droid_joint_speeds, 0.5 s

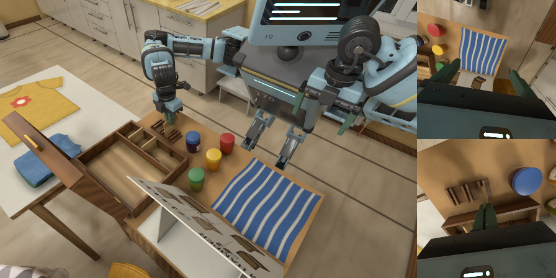R joints 131 57 -88 115 -82 97 -120, 470 -274 115, 1 0 -100, 4 100 0, 4. L joints 158 44 -77 107 128 -115 75, 380 206 346, 0 0 -100, 0 100 0, 110. Torso joints 319. Base. Camera 904 248 757, -53 -40 -75, -62 79 2

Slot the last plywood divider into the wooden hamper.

[-0.01, -0.52, -0.03, -0.70, -0.06, -0.01, -0.24, 1.00, 0.00, 0.00, 0.00, 0.00, 0.00, 0.00, 0.00, 0.00, 0.001, 0.000, 0.000, 0.000]
